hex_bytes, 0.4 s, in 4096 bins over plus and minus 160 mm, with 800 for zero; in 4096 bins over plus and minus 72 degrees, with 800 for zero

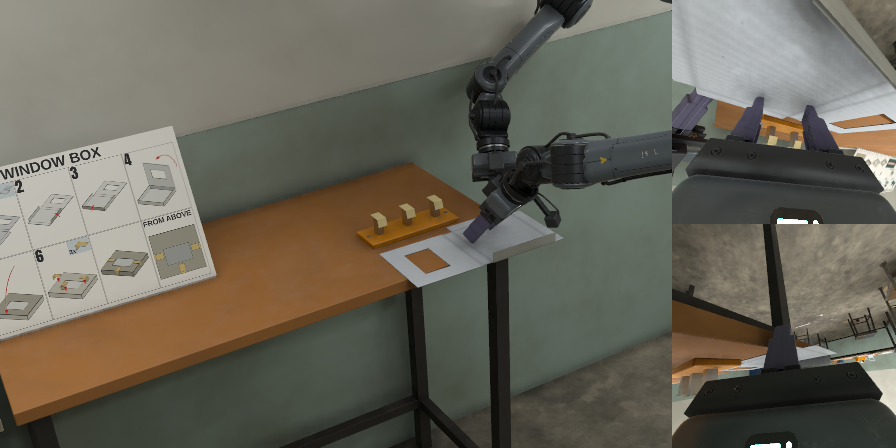R 253 917 1810, -3 77 -64, 100 0 -5, 0. L 201 890 1692, -48 78 40, -64 0 -77, 55. Base. Camera 1709, -4 45 89, 100 9 0

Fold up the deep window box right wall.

6E884978E800800800FFF8008008008008008006AC800800800
